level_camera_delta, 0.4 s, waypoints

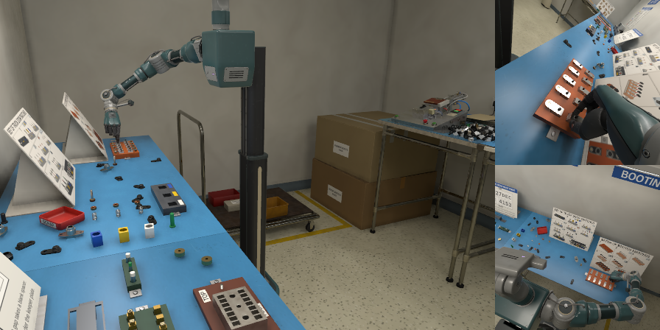R -648 447 1813, -1 100 -1, 38 -1 -93, 3, tips 15 33 124, 16 59 125, 7 45 63, -10 42 56, -22 41 51. Base. Camera 1389, 0 30 95, 100 -1 0

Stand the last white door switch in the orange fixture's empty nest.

R499505499500500500497t502514495i502486495m500500500r500500500l500500500 B500500500
